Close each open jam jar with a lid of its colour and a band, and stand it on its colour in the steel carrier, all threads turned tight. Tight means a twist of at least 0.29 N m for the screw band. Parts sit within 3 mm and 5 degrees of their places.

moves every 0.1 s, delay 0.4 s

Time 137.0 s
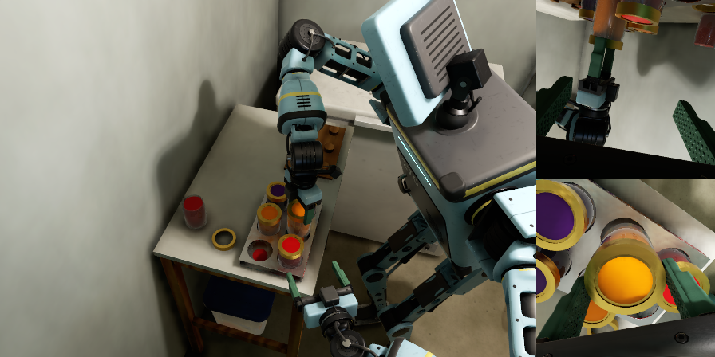C548 R525730425500600500546500411070e524643495 L529717370474520595403500474100e608682289

hold
R500500500
R499508501
R499517502501500501500
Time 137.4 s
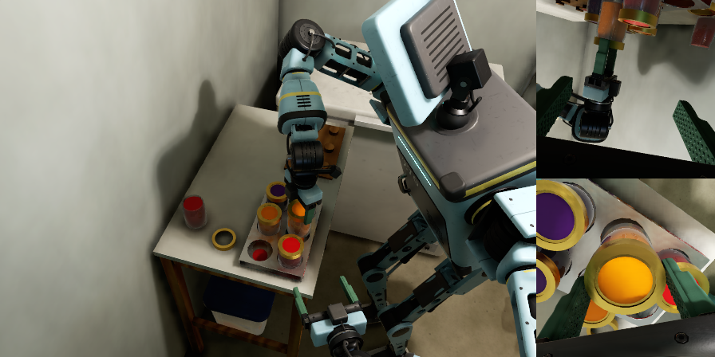C548 R525730425500600500547500411070e524643495 L531717363475520595403500474100e614681288

R499524502
R500526501
R500521500e496510494
R500512500e498506495
R501504500e499503499
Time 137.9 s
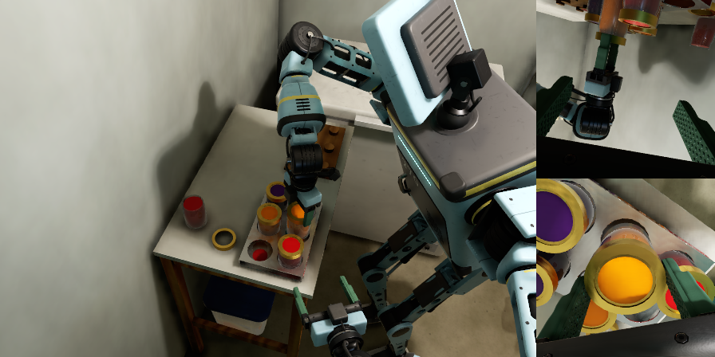C548 R525734426500600501547501412070e523645494 L531717363475520595403500474100e614681288

Re500500500
hold
R501501500
R501502500500500499510
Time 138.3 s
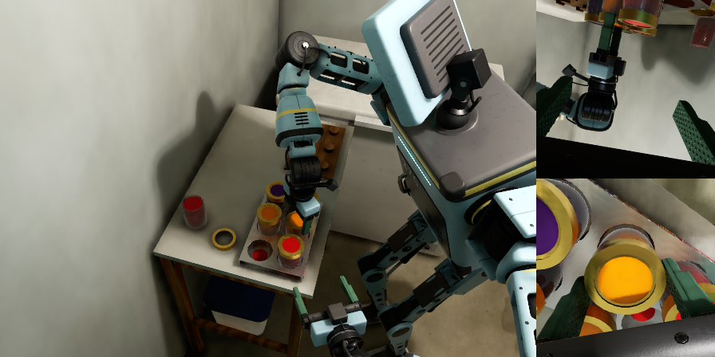C548 R524743426499600501547501411070e521650492 L531717363475520595403500474100e614681288

hold
R501502501500501499500
hold
R500498501
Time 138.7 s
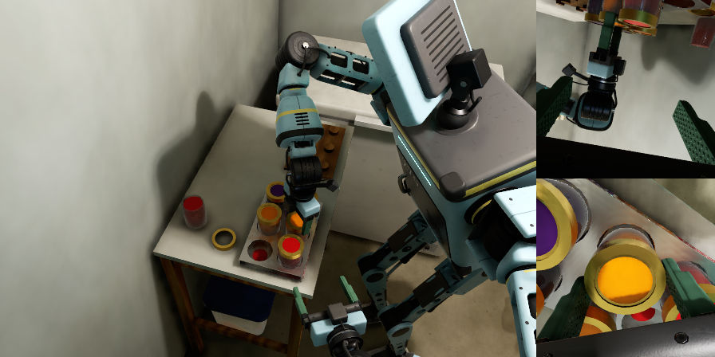C548 R524743426499600501546501411070e521650491 L531717363475520595403500474100e614681288

R499486503500499500500
R497475510500497500500e506485516
R492477531500496500500e508486536
R489486552500494500500e510493555
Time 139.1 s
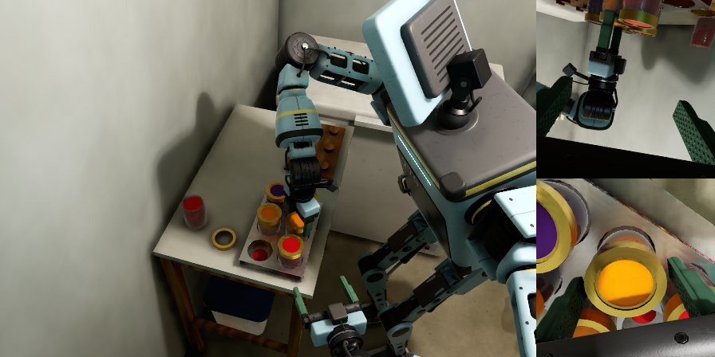C548 R525744426500600501546501411080e521651492 L531717363475520595403500475100e614681288

R490494564500493500500e514500565
R492497566500494500500e517513570
R496500565501494500500e521524572
R499501565501493500500e528531571
